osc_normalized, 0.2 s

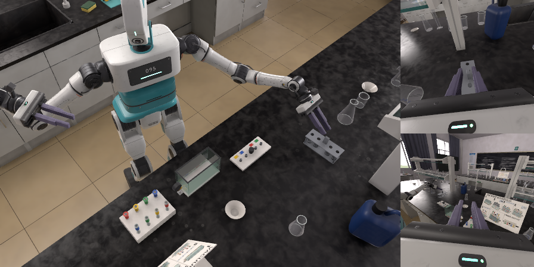R 346 -390 453, 66 73 -17, 73 -68 -9, 26. L 656 649 140, 79 21 -57, 26 -96 0, 28. Base. Camera 1233 -341 1357, -54 30 -79, 47 88 1

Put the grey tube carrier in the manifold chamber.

[0.000, 0.000, 0.000, 0.000, 0.000, 0.000, 0.59, 0.000, 0.000, 0.000, 0.000, -0.001, 0.004, 0.56, 0.000, 0.000, 0.000]
